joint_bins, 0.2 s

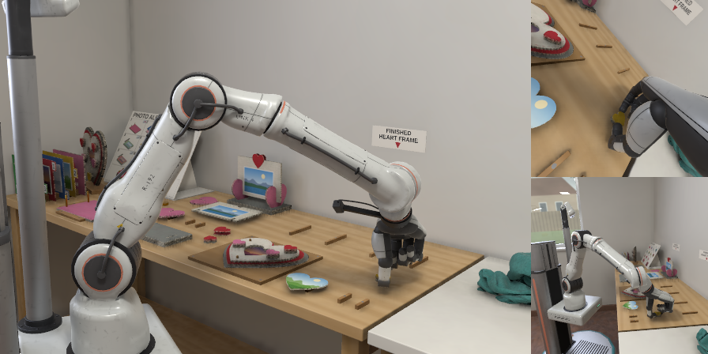R joints 20 24 95 28 63 -110, 663 -73 789, 2 2 -100, 67 74 3, 14, tips 24 41 154, 25 91 156, 9 61 101, -14 57 90, -30 56 81. Torso joints 313. Base. Camera -134 -1130 1310, 41 89 -21, 91 -42 1

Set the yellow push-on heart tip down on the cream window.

124 111 140 128 117 152 0 128 129 128 128 128 128 128 128 126 128 128 125 128 129 126 128 128 128 128
